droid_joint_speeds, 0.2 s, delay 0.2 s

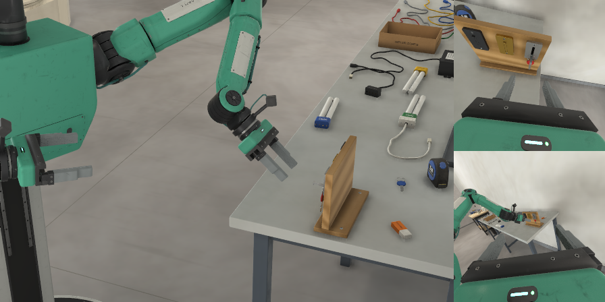R joints 26 17 1 138 -99 77 -4, 459 -98 1153, 35 94 -7, 93 -35 -13, 110. L joints -43 122 25 130 -142 63 110, 570 394 982, 70 29 -65, 40 -92 1, 60. Torso joints 603. Base. Camera 1593 -782 1825, -64 62 -46, 69 72 1

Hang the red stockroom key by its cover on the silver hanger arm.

[0.00, 0.00, 0.00, 0.00, 0.00, 0.00, 0.00, 0.00, 0.09, -0.02, 0.01, 0.07, 0.08, 0.05, -0.03, 0.46, 0.000, 0.000, 0.000, 0.00]
